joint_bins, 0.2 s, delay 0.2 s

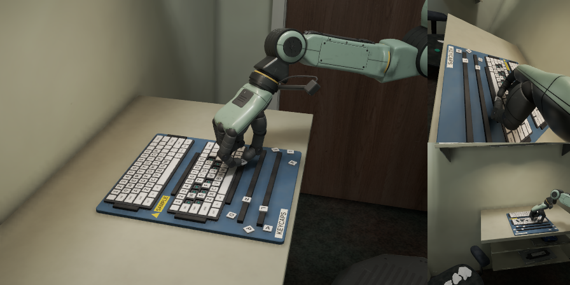R joints -50 7 95 14 -68 -24, 374 449 31, 0 -1 -100, 30 95 -1, 2, tips 22 40 129, 24 69 131, 8 54 76, -13 50 68. Torso joints 728. Base. Camera -91 1157 537, 53 -70 -47, -80 -61 0

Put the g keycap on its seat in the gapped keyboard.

129 151 93 147 120 83 0 128 128 128 128 128 128 128 128 128 128 128 128 128 128 128 128
